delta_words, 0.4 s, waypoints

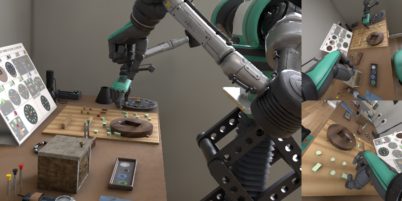R -81 388 1292, 1 100 -1, -30 -1 -95, 23, tips 17 20 107, 17 73 107, 7 43 71, -10 40 62, -22 40 55. L -36 144 777, 0 100 0, 59 0 -81, 0, tips 14 -41 123, 18 -52 126, 6 -44 68, -10 -42 60, -21 -40 54. Base. Camera 1206, 2 26 97, 100 -10 0

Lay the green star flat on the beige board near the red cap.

R left 50 up 3 near 151 tipnear 1 ccw 16 tipright 9 open 1t500500500i500501500m500501503r500501504l500500504 L right 0t501497499i501503500m500500499r500500500l500500500 B500500500
